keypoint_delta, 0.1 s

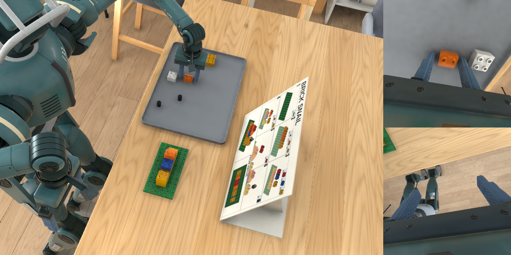R -206 915 439, 0 100 0, -28 0 -96, 110. L 91 1221 1115, 0 100 0, -97 0 24, 47. Base. Camera 1241, 7 81 58, 100 -8 0

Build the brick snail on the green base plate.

R500500500 L500500500539500490461500510 B500500500
